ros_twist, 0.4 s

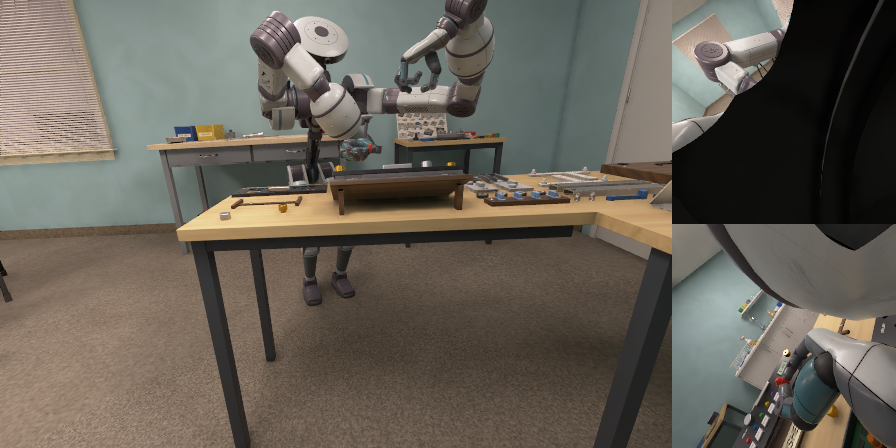R 735 -26 887, 98 19 -7, 18 -98 -5, 0, tips 24 43 133, 27 69 136, 8 56 79. L 684 154 1048, -5 -1 -100, 51 86 -4, 12, tips 24 -36 133, 26 -80 135, 8 -55 93. Base. Camera 1579 -406 969, -91 28 -31, 31 95 -5

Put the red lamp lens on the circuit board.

right_twist: {linear: {x: 0.027, y: 0.080, z: -0.016}, angular: {x: 0.16, y: -0.31, z: -0.01}}
right_gripper: {position: 0.000}
right_thumb: {thumb_x: 0.000, thumb_y: 0.000, thumb_z: 0.000}
right_index: {index_x: 0.000, index_y: 0.000, index_z: 0.000}
right_middle: {middle_x: 0.000, middle_y: 0.000, middle_z: 0.000}
left_twist: {linear: {x: 0.073, y: -0.186, z: -0.033}, angular: {x: -0.05, y: 0.00, z: -0.90}}
left_gripper: {position: 0.011}
left_thumb: {thumb_x: 0.000, thumb_y: 0.000, thumb_z: 0.000}
left_index: {index_x: 0.000, index_y: 0.000, index_z: 0.000}
left_middle: {middle_x: 0.000, middle_y: 0.000, middle_z: 0.000}
cmd_vel: {linear: {x: 0.000, y: 0.000}, angular: {z: 0.000}}
